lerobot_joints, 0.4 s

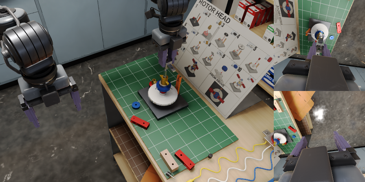R joints -17 7 -18 119 7 -101 12, 313 -168 1127, 0 0 -100, 0 -100 0, 94. L joints -33 6 -9 121 -1 -87 12, 233 210 1071, 0 0 -100, 0 -100 0, 24. Torso joints 786. Base. Camera 728 -167 1619, -58 31 -75, 48 88 0
{"right_j1.pos": -16.9, "right_j2.pos": 7.1, "right_j3.pos": -18.0, "right_j4.pos": 119.3, "right_j5.pos": 6.9, "right_j6.pos": -101.1, "right_j7.pos": 12.4, "right_grip.pos": 100, "left_j1.pos": -33.5, "left_j2.pos": 6.1, "left_j3.pos": -8.7, "left_j4.pos": 120.9, "left_j5.pos": -1.2, "left_j6.pos": -86.6, "left_j7.pos": 12.0, "left_grip.pos": 25, "t1.pos": 786.2, "forward.pos": 0.0, "left.pos": 0.0, "turn_left.pos": 0.0}

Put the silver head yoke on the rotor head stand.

{"right_j1.pos": -16.9, "right_j2.pos": 7.1, "right_j3.pos": -18.0, "right_j4.pos": 119.2, "right_j5.pos": 6.9, "right_j6.pos": -101.1, "right_j7.pos": 12.4, "right_grip.pos": 100, "left_j1.pos": -33.3, "left_j2.pos": 6.2, "left_j3.pos": -8.8, "left_j4.pos": 119.7, "left_j5.pos": -1.1, "left_j6.pos": -85.6, "left_j7.pos": 12.1, "left_grip.pos": 0, "t1.pos": 786.2, "forward.pos": 0.0, "left.pos": 0.2, "turn_left.pos": 0.0}
